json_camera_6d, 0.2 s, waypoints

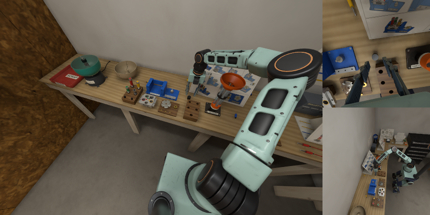R 223 -109 802, 0 57 82, 97 20 -14, 48. Base. Camera 678, 0 -57 -82
{"arm": {"position": [0.223, -0.109, 0.802], "rotation": [0.246, -0.794, 0.556, 0.969, 0.204, -0.138], "gripper": 0.048}, "base": [0.000, 0.000, 0.000]}

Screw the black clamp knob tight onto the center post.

{"arm": {"position": [0.223, -0.109, 0.804], "rotation": [0.246, -0.797, 0.551, 0.969, 0.204, -0.138], "gripper": 0.048}, "base": [0.000, 0.000, 0.000]}
